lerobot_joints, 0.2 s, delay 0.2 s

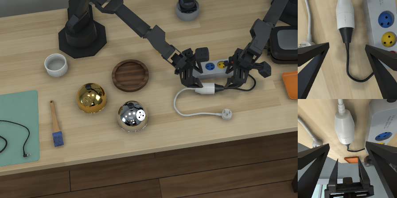R joints 46 26 89 32 37 -55, 407 -23 934, 13 59 -80, -98 19 -2, 66. L joints 40 32 74 21 65 106, 428 77 934, -7 -37 -93, -96 28 -4, 66. Camera 1440 -293 2523, -52 3 -85, 14 99 -5
{"right_j1.pos": 45.5, "right_j2.pos": 26.1, "right_j3.pos": 88.6, "right_j4.pos": 32.1, "right_j5.pos": 37.2, "right_j6.pos": -55.1, "right_grip.pos": 100, "left_j1.pos": 39.8, "left_j2.pos": 31.5, "left_j3.pos": 74.0, "left_j4.pos": 21.1, "left_j5.pos": 64.8, "left_j6.pos": 105.7, "left_grip.pos": 100}

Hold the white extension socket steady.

{"right_j1.pos": 44.6, "right_j2.pos": 28.1, "right_j3.pos": 88.6, "right_j4.pos": 41.3, "right_j5.pos": 36.6, "right_j6.pos": -69.4, "right_grip.pos": 100, "left_j1.pos": 39.7, "left_j2.pos": 31.5, "left_j3.pos": 76.1, "left_j4.pos": 22.8, "left_j5.pos": 61.2, "left_j6.pos": 110.5, "left_grip.pos": 100}
